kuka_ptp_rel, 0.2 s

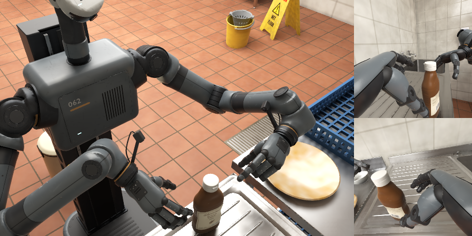R joints 34 45 -27 134 -145 78 -82, 472 20 142, 21 69 -69, 96 -29 0, 74, tips 17 1 124, 28 92 125, 6 92 125, -17 92 121. L joints 23 44 8 102 115 -82 -13, 531 191 180, -24 -71 -66, -59 65 -48, 71, tips 17 13 122, 29 -105 124, 6 -44 75, -13 -40 67. Torso joints 631. Camera 836 -281 840, -58 47 -67, 63 78 1

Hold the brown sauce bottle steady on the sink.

R: PTP_REL {A1 0.99, A2 -1.20, A3 -1.48, A4 -2.02, A5 -0.79, A6 -0.95, A7 -0.52}
R: GRIP(74.3)
L: PTP_REL {A1 0.13, A2 -0.40, A3 -0.63, A4 0.13, A5 -0.51, A6 0.51, A7 -0.01}
